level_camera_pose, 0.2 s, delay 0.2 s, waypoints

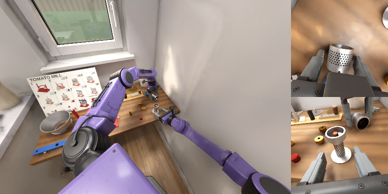R 98 588 439, -52 38 77, 83 0 56, 60. L 76 600 618, 17 97 -17, -72 0 -70, 66. Head 43 44. Camera 624, 0 70 71, 100 0 0
R525647360448538577583500556060 L519650405517597483428500430066 E500500

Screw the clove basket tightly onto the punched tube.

R525647360448538576583500556060 L520650404489599511428500430066 E495501
